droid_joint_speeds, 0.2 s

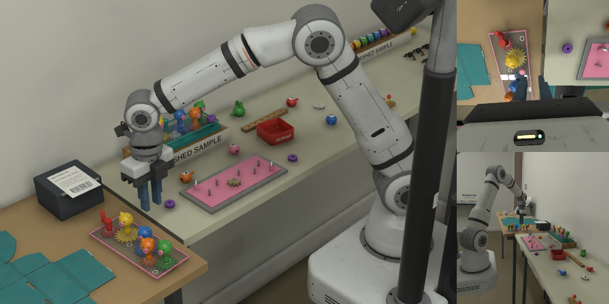R joints -49 24 94 1 60 43, 417 434 90, 1 1 -100, 9 -100 -1, 23. Torso joints 341. Camera -601 1118 945, 64 -57 -52, -68 -73 -3

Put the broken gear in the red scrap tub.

[0.30, -0.33, 0.55, 0.01, -0.21, -0.31, 0.81, 0.000]
